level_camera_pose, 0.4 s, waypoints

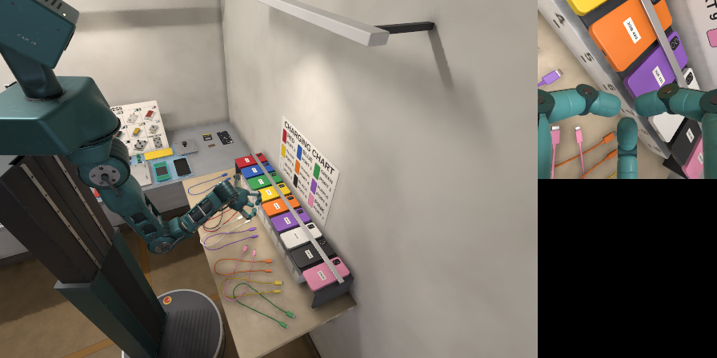R -27 817 739, 63 72 28, 68 -35 -64, 15, tips 0 -16 137, 14 8 136, -14 8 137. Base. Camera 1016, 2 67 75, 100 -3 0
R493704435563572528568465436015t500500500i500500500m500500500 B500500500

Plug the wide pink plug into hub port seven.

R478714419556569545582462456015
